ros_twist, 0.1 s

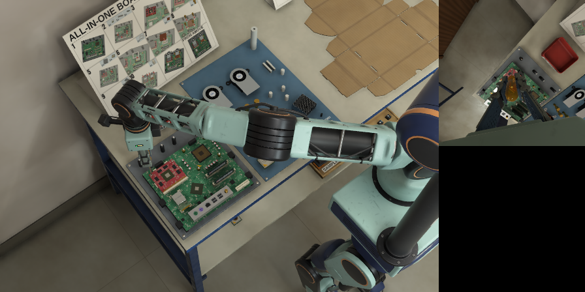R 502 427 139, 1 1 -100, 85 -53 0, 18. Base. Camera -184 678 1521, 38 -27 -88, -61 -80 -2

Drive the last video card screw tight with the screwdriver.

twist: {linear: {x: 0.000, y: 0.003, z: 0.010}, angular: {x: -0.02, y: 0.00, z: -1.70}}
gripper: {position: 0.000}
cmd_vel: {linear: {x: 0.000, y: 0.000}, angular: {z: 0.00}}
